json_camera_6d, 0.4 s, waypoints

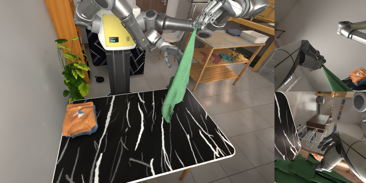R 224 -156 767, 17 94 -28, 97 -12 20, 50, tips 13 18 134, 25 84 136, 7 84 136, -12 84 131. L 238 -257 503, -69 66 29, 64 38 66, 0, tips 20 -55 130, 28 -57 137, 6 -45 132, -11 -51 132. Base. Camera 1461, 4 -74 -67
{"right": {"position": [0.224, -0.156, 0.767], "rotation": [-0.151, 0.308, 0.939, 0.974, -0.119, 0.195], "gripper": 0.050, "thumb": [0.013, 0.018, 0.134], "index": [0.025, 0.084, 0.136], "middle": [0.007, 0.084, 0.136], "ring": [-0.012, 0.084, 0.131]}, "left": {"position": [0.238, -0.257, 0.503], "rotation": [-0.322, -0.650, 0.689, 0.643, 0.384, 0.663], "gripper": 0.000, "thumb": [0.020, -0.055, 0.130], "index": [0.028, -0.057, 0.137], "middle": [0.006, -0.045, 0.132], "ring": [-0.011, -0.051, 0.132]}, "base": [0.000, 0.000, 0.000]}

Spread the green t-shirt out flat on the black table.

{"right": {"position": [0.237, -0.131, 0.758], "rotation": [-0.154, 0.308, 0.939, 0.972, -0.126, 0.200], "gripper": 0.050, "thumb": [0.013, 0.018, 0.134], "index": [0.025, 0.084, 0.136], "middle": [0.007, 0.084, 0.136], "ring": [-0.012, 0.084, 0.131]}, "left": {"position": [0.238, -0.258, 0.503], "rotation": [-0.322, -0.649, 0.689, 0.643, 0.384, 0.663], "gripper": 0.000, "thumb": [0.023, -0.087, 0.110], "index": [0.017, -0.027, 0.120], "middle": [0.005, -0.038, 0.128], "ring": [-0.011, -0.052, 0.132]}, "base": [0.000, 0.000, 0.000]}
